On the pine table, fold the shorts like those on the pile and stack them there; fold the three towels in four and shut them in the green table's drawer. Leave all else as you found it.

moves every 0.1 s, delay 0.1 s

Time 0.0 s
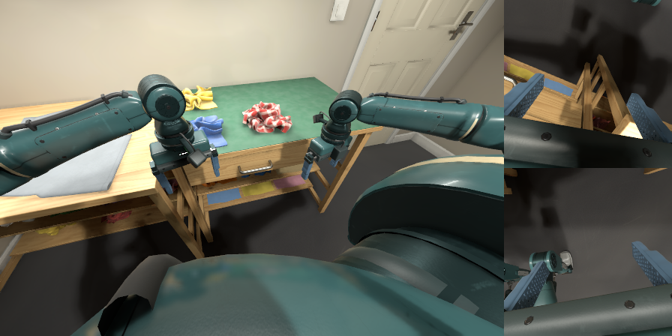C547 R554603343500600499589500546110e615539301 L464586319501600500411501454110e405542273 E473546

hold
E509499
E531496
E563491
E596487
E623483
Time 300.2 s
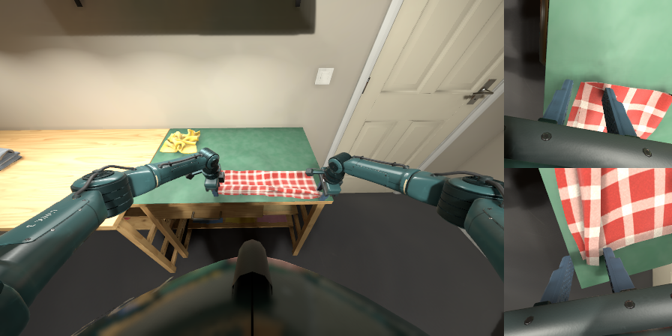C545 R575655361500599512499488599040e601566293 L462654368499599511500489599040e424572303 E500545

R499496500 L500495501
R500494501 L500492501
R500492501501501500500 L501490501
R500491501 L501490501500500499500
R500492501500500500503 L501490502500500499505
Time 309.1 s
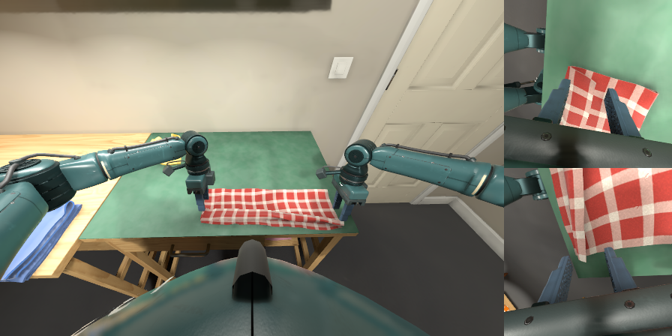C545 R571626322500595469501531595043e616554284 L461625331500595468500532595046e406561299 E500545

R499500502488500500500 L499500503488500500500
R499499502488500500500 L499499503488500500500
R499499503488499500500 L499499504488500501500
R499499503488499500500 L499499504489500501500
R499499502491500500500 L500500503492500500500
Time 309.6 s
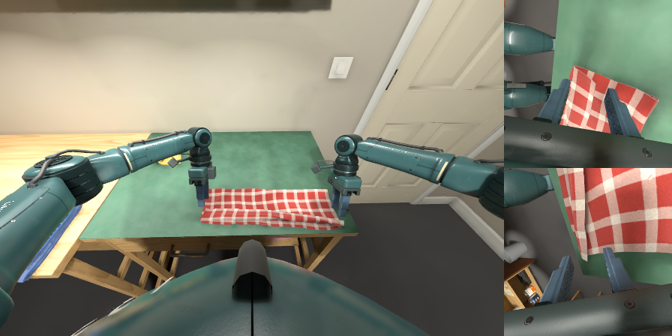C545 R571626324500585447500553585040e607557292 L460624333500585447500553585046e416563304 E500545

R499500501495500500500 L500500502495499500500
R500500500498500500500
L500500500499500500500
hold
hold
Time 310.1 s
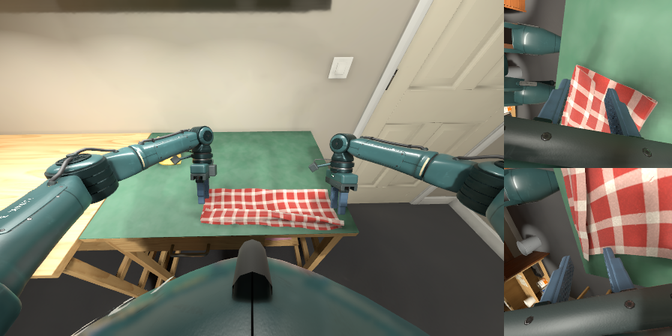C545 R571625324500581441500559581040e605557294 L460624334500581441500559581046e420563305 E500545

R500501500 L499501499502500500500
R500502499501500500500 L500503498505500500500
R500503497502500500500e504496498 L500505496507500500500
R499504496503500500500 L500506495508500501500
R499504496503500500500 L501507495509501500500e485497495
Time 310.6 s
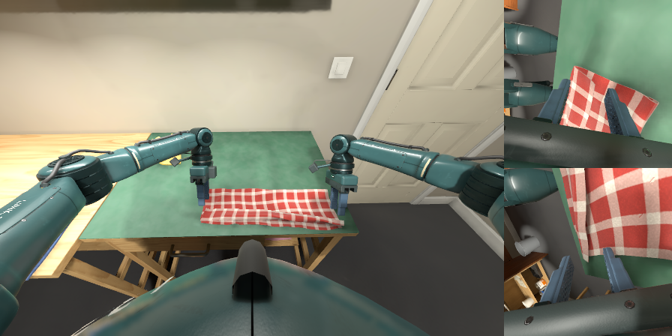C545 R570626323500582443500557582040e606556293 L460626333500585448500552585046e414563303 E500545

R500504496503500500500 L501506495509501500500
R500504496503500500500 L500506496509500500500
R500504496502500500500 L500506496508500500500
R499505496502500500500 L500506495508500500500
R499504497503500500500 L501506495508500500500
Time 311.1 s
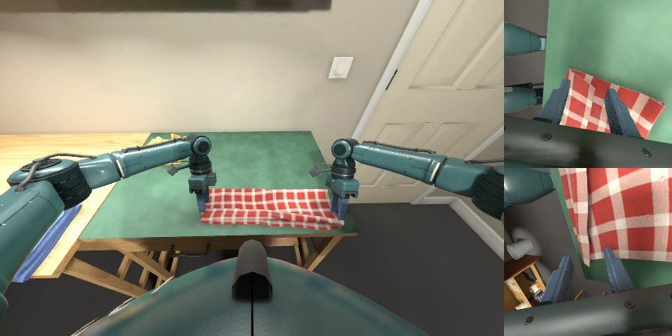C545 R570629321500585447500553585040e609557290 L460629330499593463500537593046e406563299 E500545

R500503497 L501504496506500500500
R500502498501501500500 L501502498504500500500
hold
hold
hold
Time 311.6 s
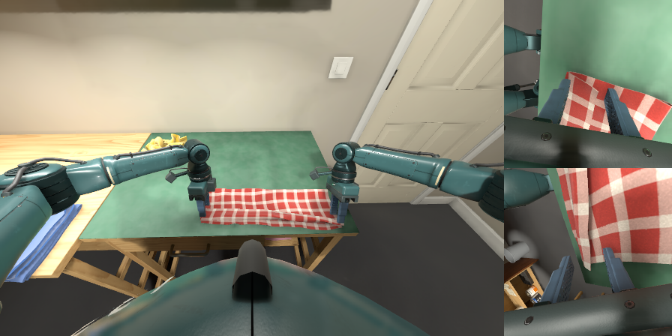C545 R570630320499586450501550586040e610557289 L460631329499596471500529596046e404563298 E500545

L500501500
R500501500
L500501500
L500501499
R500501499 L500502499
hold
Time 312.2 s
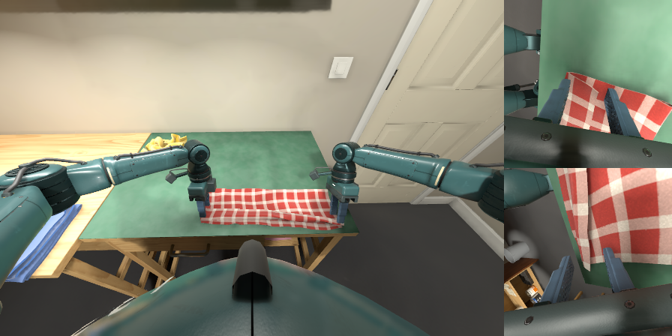C545 R570630320499586450500550586040e610557289 L461631329499596471500529596046e404563298 E500545

L500501500
R500501500 L500502499
R500501499
hold
R500501500 L500502499500500500500
hold
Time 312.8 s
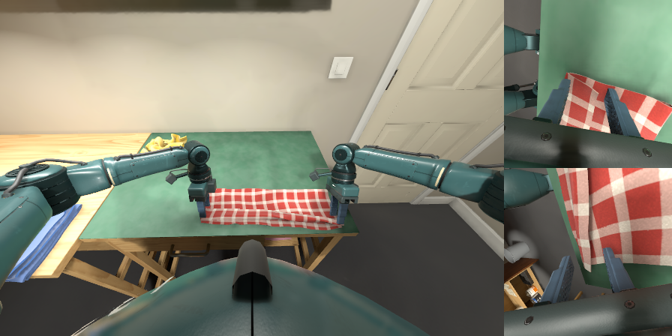C545 R570631319499586450500550586040e610557289 L461632329499596471500529596046e404563298 E500545

hold
hold
R500500499
R500500498501499499500 L500501498
R501500496500499499500 L500501496498501499500
R501500495 L500500494
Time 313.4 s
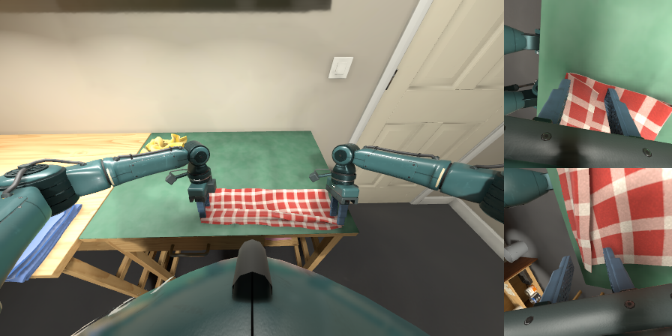C545 R570631318501587450500550587040e611557289 L461631328500596471500529596046e404563297 E500545

R500501494499500500500 L500500493498500500500
R500500494498500500500 L500500493497500500500
R501499495 L500500495496500500500
R501500496498500500500 L500500496496500500497
R501500496498500500500 L500500496495500500500
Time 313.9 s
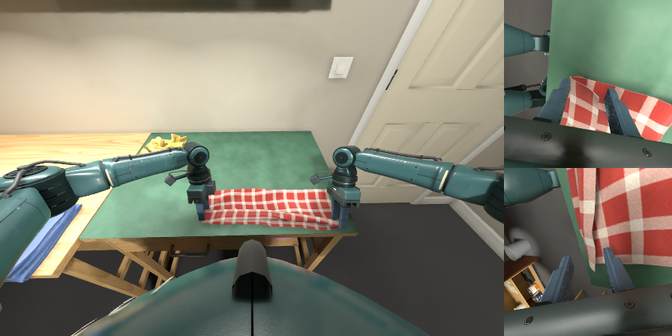C545 R570631315501585448500552585040e612557288 L461631325500594466501534594043e403564297 E500545

R500500497498500500497 L500499496493500500500
R500499497 L500498497493500500500
R500499498499500500500 L499498498493500500500
R500499498499500500500 L499498498493500500500
R500500499499500500500 L500498498494500500500
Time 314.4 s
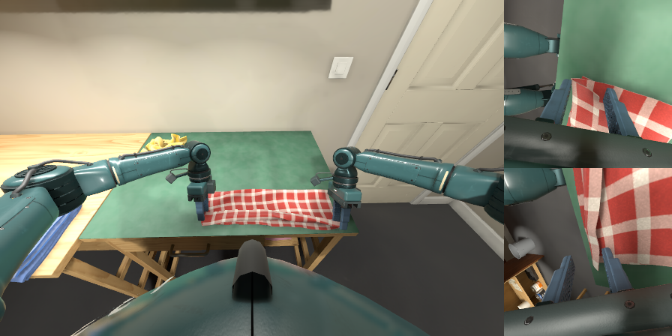C545 R570630314501584445500555584037e612557287 L460630324500589454501546589043e407565299 E500545

R500500499499500500500 L500498499495500500500
hold
L500499500499500500500
hold
hold
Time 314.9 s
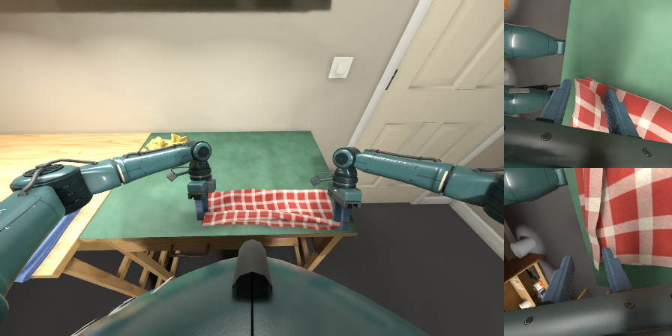C545 R570630314501583445500555583037e612557288 L460629323500586450501550586043e408565299 E500545

hold
hold
R501498501499500501500 L501499501502499501497
R501498501499501501497 L502498501504499501493
R501499500 L504499501505499500500
R501500499500500500492 L506502501505500500494
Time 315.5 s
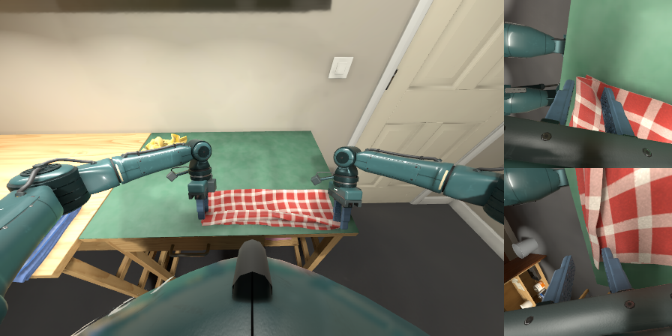C545 R571630314499583444500556583034e612557287 L461629324500589454500546589036e407564299 E500545

R500501499 L504504500
R500502500500500500493 L502505500500500500492
R500503501 L501505502498500500500
R500503503500500500493 L500503503497500500493
R500502503 L500502503496500500500
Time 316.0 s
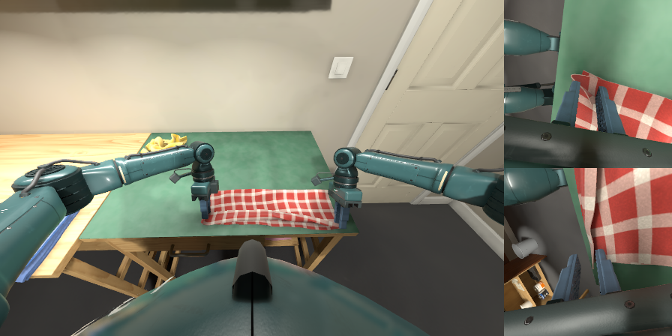C545 R571631314500583444500556583014e611558288 L463631324500589454500546589015e409565300 E500545

R500502503500500500495 L500501503496500500492
R500502503 L500501504497500500492
R500502503500500500491 L500502504
R500502503 L500502503500500500495
R500502503 L500502503
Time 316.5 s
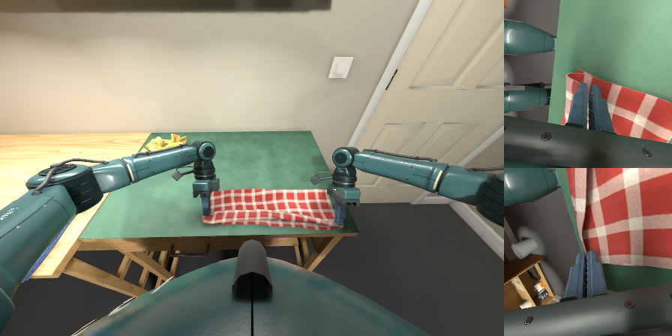C545 R571632316499583444500556583002e610559289 L463632326500586450500550586002e412566301 E500545

hold
hold
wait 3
R500499500502500500500 L499499500502500500500
R500498501505500500500 L499497500503500500500
R500496501507500500500 L499493499504500500500
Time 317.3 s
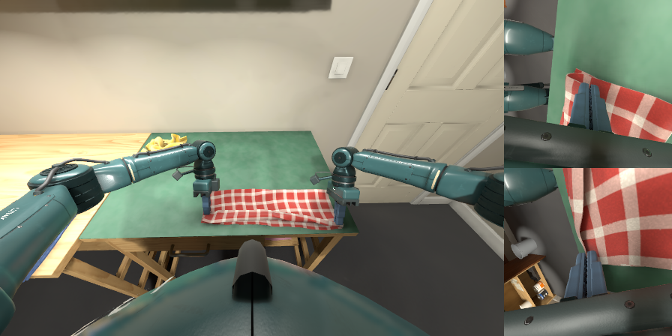C545 R571632316500584446500554584002e611558288 L462632327500587451500549587001e411566301 E500545

R500494500509500500500 L500491499506500500500
R500493500511500500500 L499491499507500500500
R500493501511500500500 L499491499507500500500
R500494501511500500500 L499491499509500499500
R500494500511500500500 L499492499511500499500e484490494
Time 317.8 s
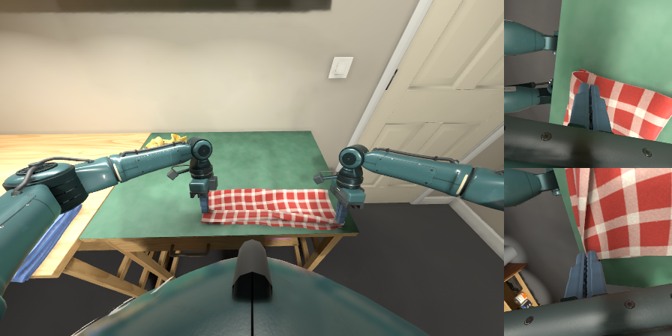C545 R571629317500593462500538593002e618554282 L462627326500593463500537593001e404563298 E500545

R500493500512500500500 L499491499511500500500
R500493501512500500500 L499491500511500500500
R500493501511500500500 L499492499511501500500
R500492501511500500500 L499491499512501500500
R501492500512500500500 L499491499512500500500
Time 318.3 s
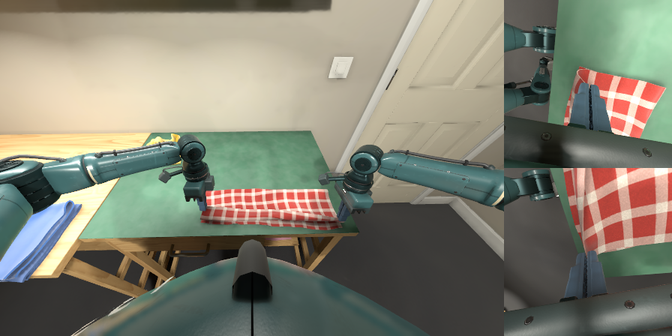C545 R571625317500599484500516599002e624551274 L461622326500599484500516599001e397558294 E500545

R501493500512500500500 L499492499511500500500
R500495500508500500500e506493491 L499494499508500500500
R500497500505500500500 L499496499505500500500
R500498500
hold
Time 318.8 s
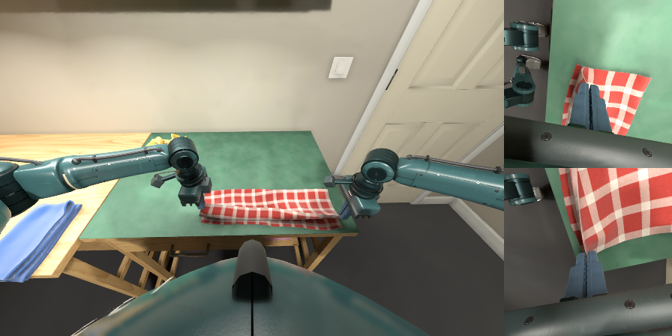C545 R571622317500600500500500600002e627549269 L461619325500600500500500600001e393557292 E500545

hold
hold
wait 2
R500496503501500500500 L500496503501500500500
R500492507503500500500 L500491506503500500500
R500487511504500500500 L499487509504500500500
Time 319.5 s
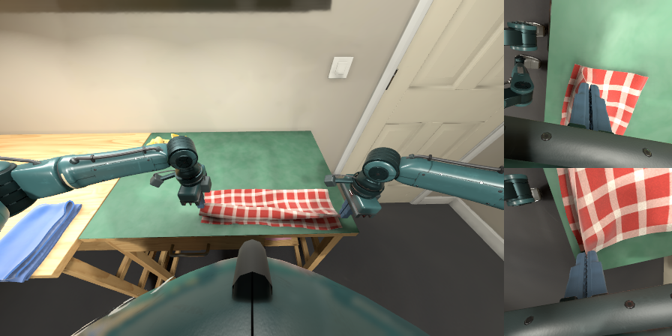C545 R571620318500600502500498600002e627548269 L461617326500600502500498600001e393556292 E500545

R500484514505500500500 L498484512505500500500
R500483515505500500500 L498483514505500500500
R500483516505500500500 L499483515505500500500
R500484517506500500500 L499483517505500500500
R500485517506500499500 L499484518505500500500
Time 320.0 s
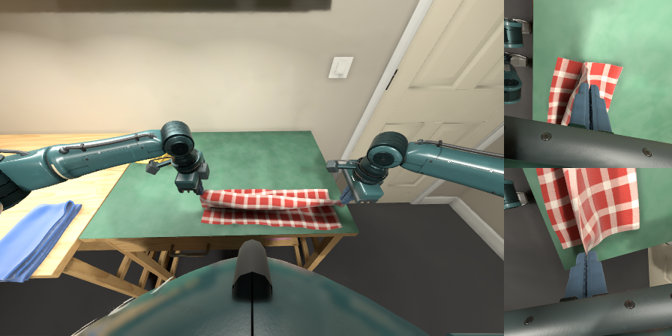C545 R571611327500599511500489599002e626546270 L460607334500599511500489599001e393552293 E500545

R500486516505500500500 L499485518505500500500
R500487516505500500500 L498486517505500500500
R500487516505500500500 L499486518505500500500
R500488516504500500500 L499486519505500500500
R500489516504500500500 L499487519505500500500
